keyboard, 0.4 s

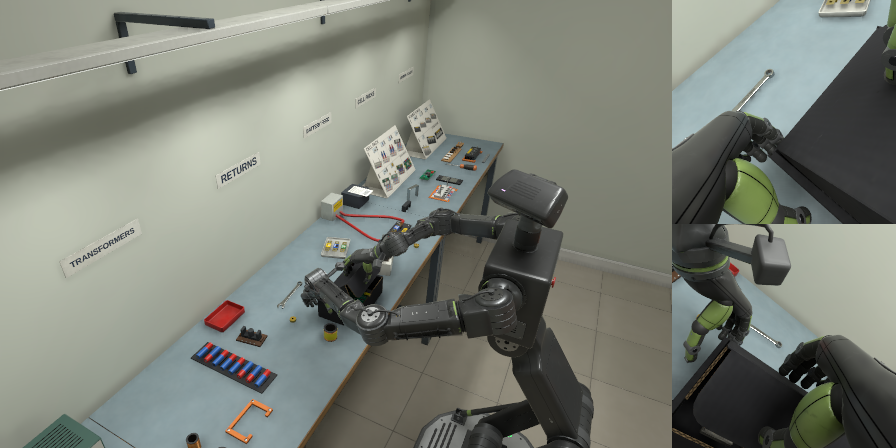R 61 1022 1328, -16 98 9, -86 -18 47, 59, tips 15 10 124, 21 84 125, 4 84 125, -13 84 122, -27 86 109. L -58 1119 1286, 32 95 5, 55 -14 -82, 66, tips 15 -7 124, 21 -88 125, 4 -87 125, -12 -87 122, -28 -89 109. Base. Camera 1185, -1 52 86, 100 1 0

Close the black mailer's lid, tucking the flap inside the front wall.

R> a11 f20 w6 x1 L> x1 index 1 1 0
